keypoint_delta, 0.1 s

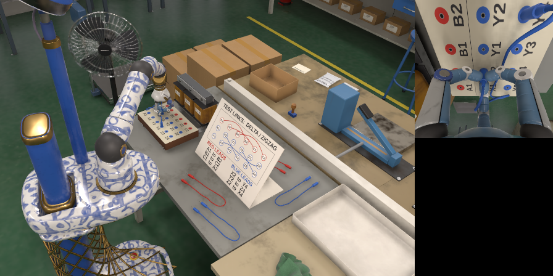R -220 1291 1702, 1 100 1, -100 1 -7, 7, tips 0 -12 131, 10 5 131, -10 6 131. Base. Camera 1359, 1 65 76, 100 -1 0

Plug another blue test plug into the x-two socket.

R500503501515501499485501497t500490502i509506502m491505502 B500500500
